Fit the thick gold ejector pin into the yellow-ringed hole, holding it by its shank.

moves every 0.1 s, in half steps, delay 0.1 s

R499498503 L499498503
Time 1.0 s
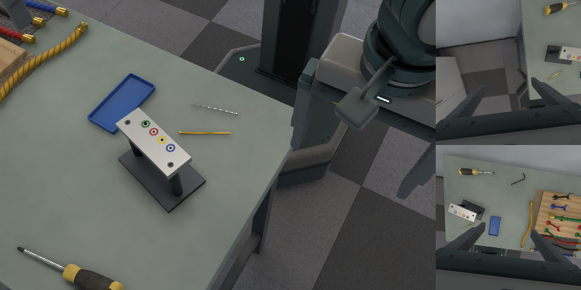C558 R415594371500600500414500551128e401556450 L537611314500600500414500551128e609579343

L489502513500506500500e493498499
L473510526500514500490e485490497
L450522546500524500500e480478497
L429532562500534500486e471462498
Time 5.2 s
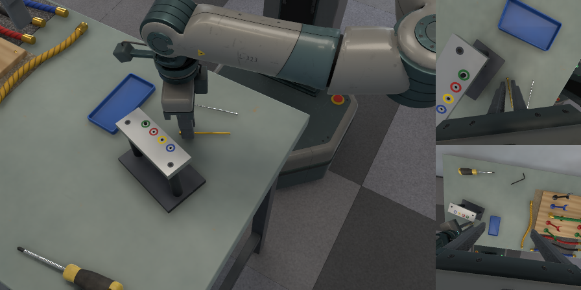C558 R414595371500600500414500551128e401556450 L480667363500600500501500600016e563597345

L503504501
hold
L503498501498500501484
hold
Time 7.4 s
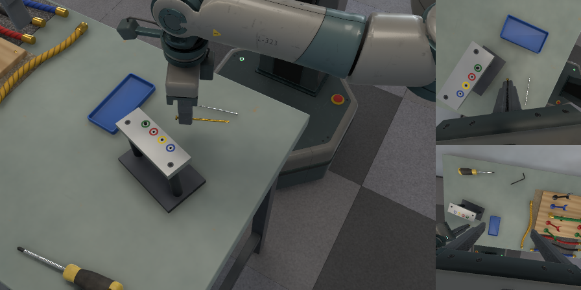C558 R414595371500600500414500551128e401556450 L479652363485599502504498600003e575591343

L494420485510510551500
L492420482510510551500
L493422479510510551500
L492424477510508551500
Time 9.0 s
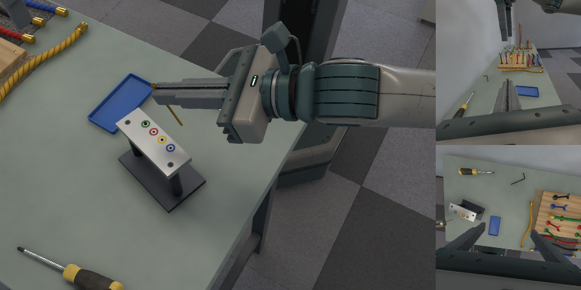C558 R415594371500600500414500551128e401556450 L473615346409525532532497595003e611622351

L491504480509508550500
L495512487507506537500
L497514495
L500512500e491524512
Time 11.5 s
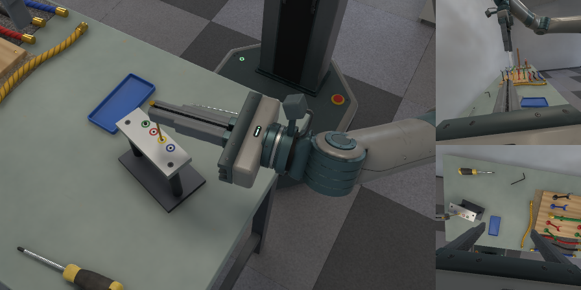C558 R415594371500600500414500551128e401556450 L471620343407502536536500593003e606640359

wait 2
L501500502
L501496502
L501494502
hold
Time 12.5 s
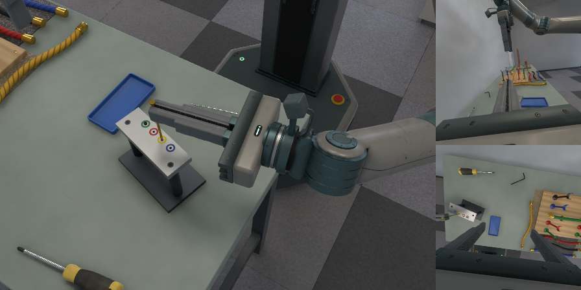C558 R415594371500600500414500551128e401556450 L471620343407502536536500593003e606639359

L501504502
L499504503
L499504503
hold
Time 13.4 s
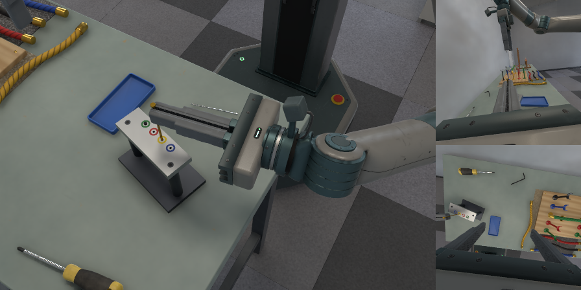C558 R415595371500600500414500551128e401556450 L471622343407502536536500593003e606641360

L501540502
L502550503
L502554503e494524515
L501552502
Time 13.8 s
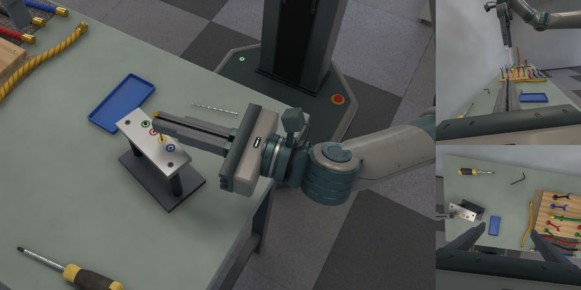C558 R415595371500600500414500551128e401557450 L472630343407502536536500593003e606644362

L499546503
L499536503
L499526503
hold
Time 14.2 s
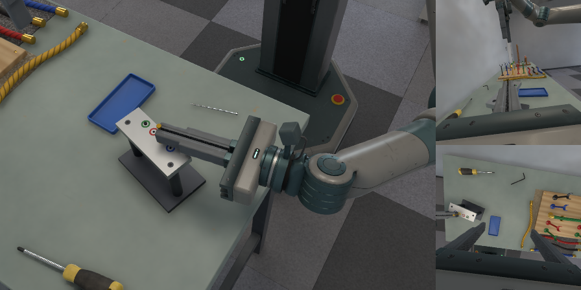C558 R415595371500600500414500551128e401557450 L471636343407502536536500593003e605647364

L501506502
hold
hold
hold
L501498502500500500513
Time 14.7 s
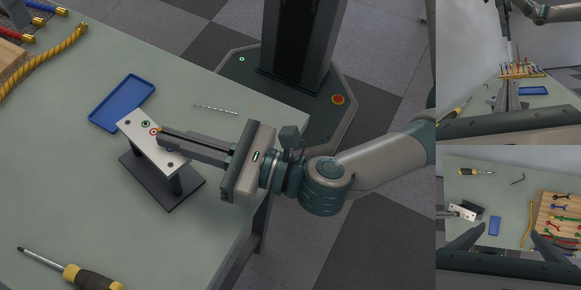C558 R415595371500600500414500551128e401557450 L471637343407502536536500593003e605648364

hold
hold
hold
L502496503500500500519
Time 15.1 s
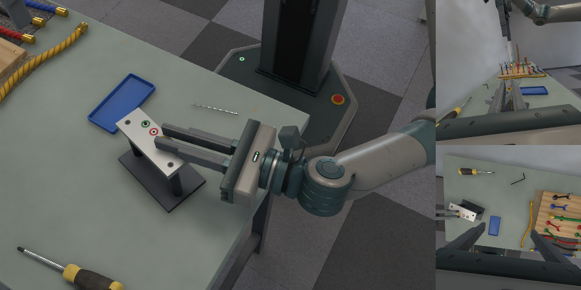C558 R415595371500600500414500551128e401557450 L471637343407502536536500593016e605648364

L507486501
L514472497500500500517
L526456493
L537442488498500501517
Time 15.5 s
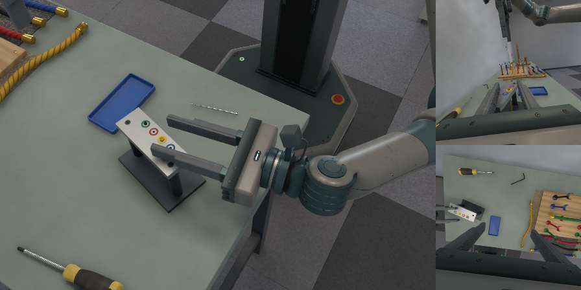C558 R415595371500600500414500551128e401557450 L473634342407502536536500593052e607646364

L550432483e537462484
L558428481500500500508
L558436481
L549446484500500500500
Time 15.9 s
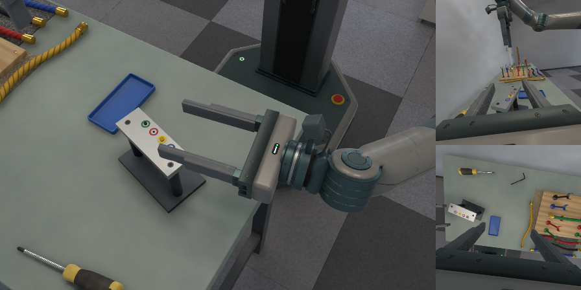C558 R415594371500600500414500551128e401556450 L481624339407502536536500593077e614640361

L533464489
hold
hold
hold
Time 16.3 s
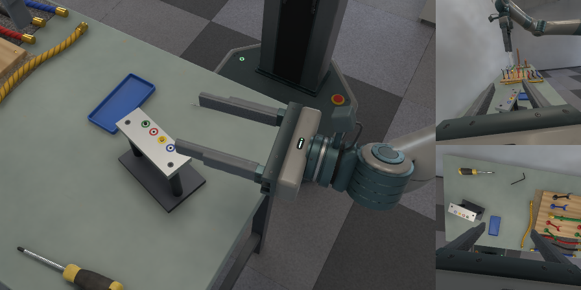C558 R415595371500600500414500551128e401556450 L485619337407502536536500593077e616638361

hold
hold
hold
hold
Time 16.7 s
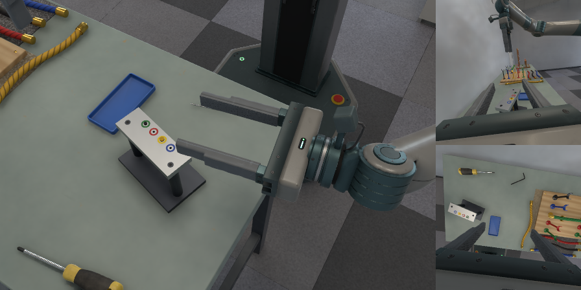C558 R415595371500600500414500551128e401556450 L485619337407502536536500593077e616638361

hold
hold
hold
hold
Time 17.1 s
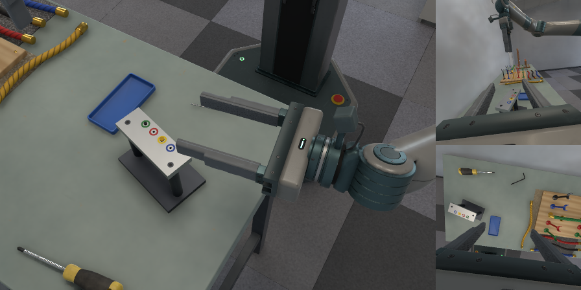C558 R415595371500600500414500551128e401556450 L485619337407502536536500593077e616638361

done
